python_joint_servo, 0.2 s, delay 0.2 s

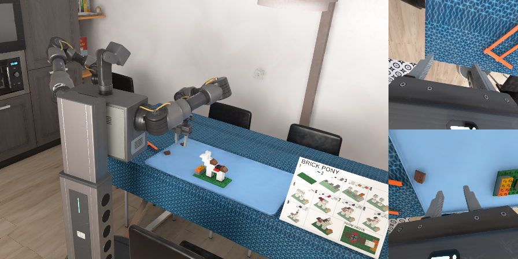R joints 109 30 -118 124 -67 4 3, 435 -216 117, -1 0 -100, -5 -100 0, 44. L joints -48 136 40 121 -60 16 149, 450 350 188, 0 0 -100, -17 -99 0, 85. Torso joints 671. Base. Camera -1214 -964 1025, 84 34 -41, 40 -91 7
right.servo_j([1.904, 0.531, -2.056, 2.172, -1.161, 0.073, 0.059])
right.gripper.move(0.044)
left.servo_j([-0.830, 2.381, 0.699, 2.115, -1.050, 0.285, 2.604])
left.gripper.move(0.085)
torso.move(0.671)
base.move(0.000, 0.000, 0.000)

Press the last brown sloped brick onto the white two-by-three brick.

right.servo_j([1.794, 0.311, -2.095, 1.965, -1.073, 0.025, -0.568])
left.servo_j([-0.828, 2.382, 0.700, 2.115, -1.050, 0.287, 2.604])
